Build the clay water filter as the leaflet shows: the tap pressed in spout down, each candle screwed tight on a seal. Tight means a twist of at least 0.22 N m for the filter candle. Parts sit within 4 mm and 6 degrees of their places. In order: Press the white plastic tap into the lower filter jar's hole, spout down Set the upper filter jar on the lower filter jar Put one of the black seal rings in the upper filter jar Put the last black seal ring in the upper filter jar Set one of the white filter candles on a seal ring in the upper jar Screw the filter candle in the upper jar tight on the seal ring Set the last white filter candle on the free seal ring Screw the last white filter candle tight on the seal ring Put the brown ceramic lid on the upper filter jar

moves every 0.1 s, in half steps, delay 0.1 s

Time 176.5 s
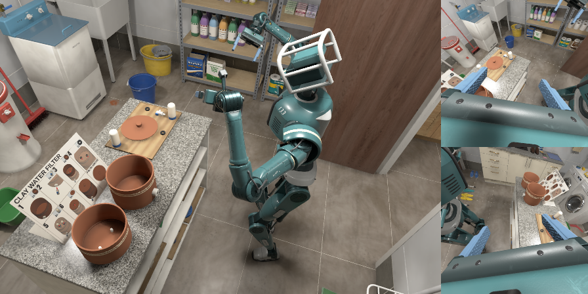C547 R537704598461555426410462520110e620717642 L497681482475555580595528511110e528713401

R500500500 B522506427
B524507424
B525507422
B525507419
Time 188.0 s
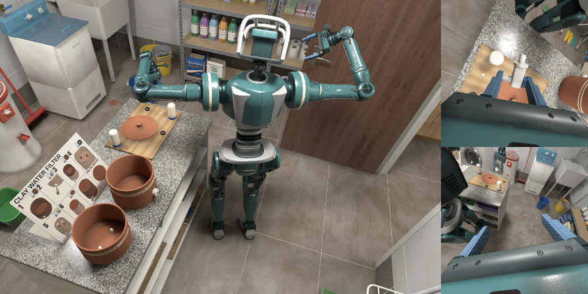C547 R616704621418555518494462592110e682717553 L424777604536589472496471404047e414732545

B471517572
B471517573
B471516570
B474515564
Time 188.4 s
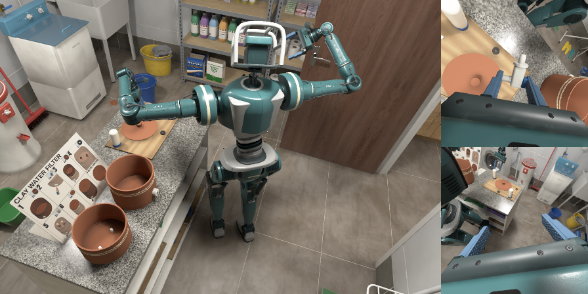C547 R591704620416555500475462589110e669717567 L406777563541589481517472406047e410731503

B478513555
B483510543
B488507529
B494504515
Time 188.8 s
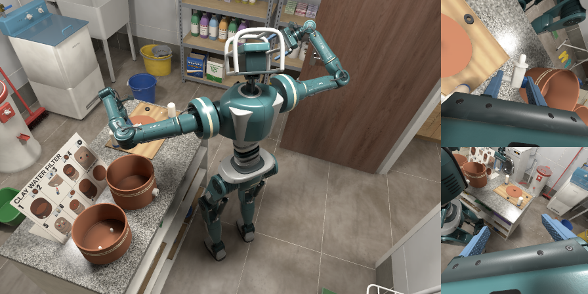C547 R572704614418555486461462584110e658717576 L399777528544589488532472410047e412731470

B498503509
B497506516
B493513531
B489519546
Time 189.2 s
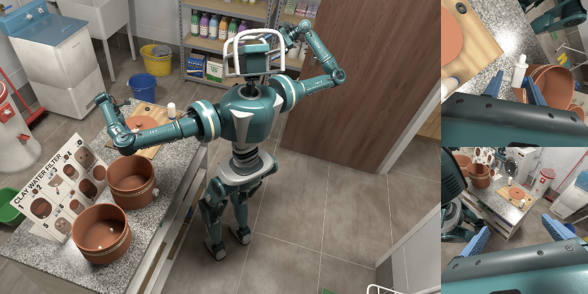C547 R566704614418555482457462582110e654717578 L398777519544589489536471411047e413732461

B486524557
B483527566
B482528571
B482529573
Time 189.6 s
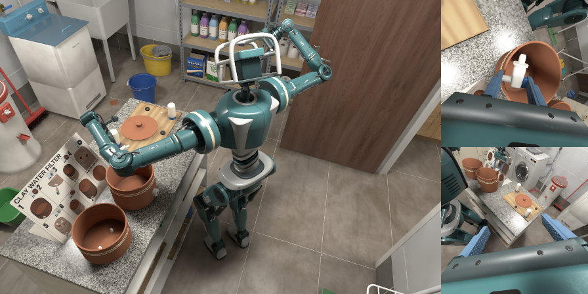C547 R543704606422555469444462574110e635717585 L392777485546589497550471418047e417732431

B482528571
B483526567
B486523558
B489519547
